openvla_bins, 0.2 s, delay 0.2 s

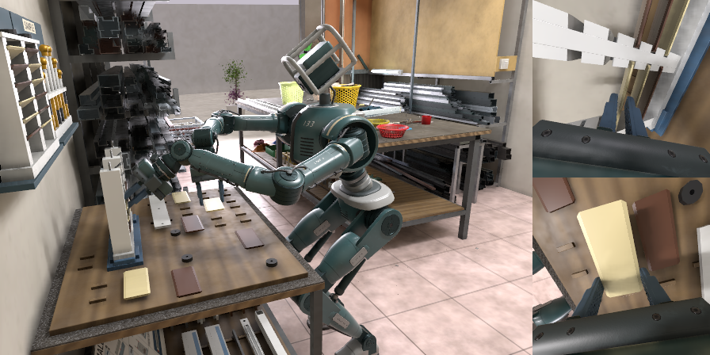R -181 75 1291, 9 96 26, -97 15 -21, 57. L -387 68 1069, -75 66 -7, 57 70 42, 13. Base. Camera 532, -3 -95 -30

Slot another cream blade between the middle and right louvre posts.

101 98 121 116 173 118 104 155 102 138 123 142 141 51 128 128 128
